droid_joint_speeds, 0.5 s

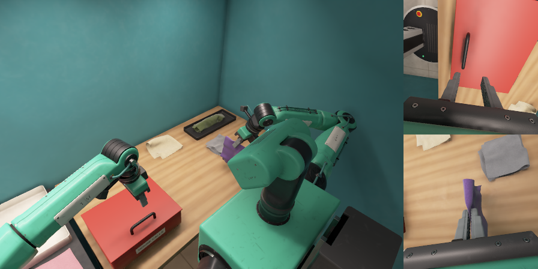R joints 123 86 -100 144 94 -81 62, 399 -315 170, 41 15 -90, -1 -99 -17, 4. L joints 115 53 -87 129 -63 89 -12, 404 172 213, 1 -14 -99, 100 1 1, 39. Torso joints 543. Base. Camera -63 374 841, 56 -56 -61, -69 -72 3

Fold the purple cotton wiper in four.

[-0.12, 0.30, -0.05, -0.04, -0.05, 0.13, -0.31, 0.96, 0.00, 0.00, 0.00, 0.00, 0.00, 0.00, 0.00, 0.64, 0.000, 0.000, 0.000, 0.000]
